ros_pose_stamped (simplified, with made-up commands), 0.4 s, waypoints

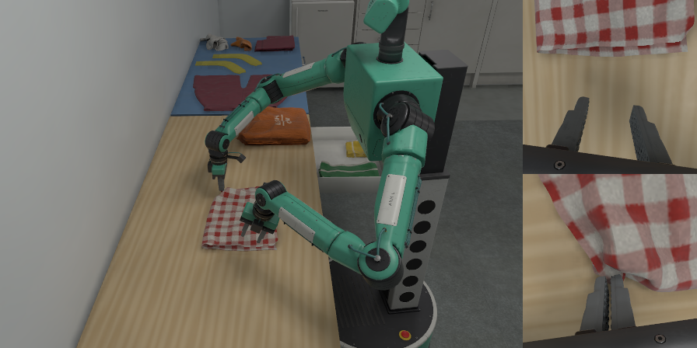R 612 -164 824, 0 0 -100, 13 99 0, 4. L 519 229 904, 28 -23 -93, -89 30 -35, 43. Base. Camera 566 1330 1896, -6 -82 -57, -100 10 -3
right_pose: {position: {x: 0.6123, y: -0.1644, z: 0.8235}, orientation: {x: 0.063, y: 0.998, z: 0.002, w: 0.000}}
right_gripper: {position: 0.0040}
left_pose: {position: {x: 0.5191, y: 0.2289, z: 0.9044}, orientation: {x: -0.565, y: 0.804, z: -0.181, w: 0.049}}
left_gripper: {position: 0.0434}
base: {forward: 0.0000, left: 0.0000, turn_left: 0.000}

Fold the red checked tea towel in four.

right_pose: {position: {x: 0.6122, y: -0.1640, z: 0.8236}, orientation: {x: 0.063, y: 0.998, z: 0.002, w: 0.000}}
right_gripper: {position: 0.0000}
left_pose: {position: {x: 0.5192, y: 0.2291, z: 0.9043}, orientation: {x: -0.565, y: 0.803, z: -0.181, w: 0.050}}
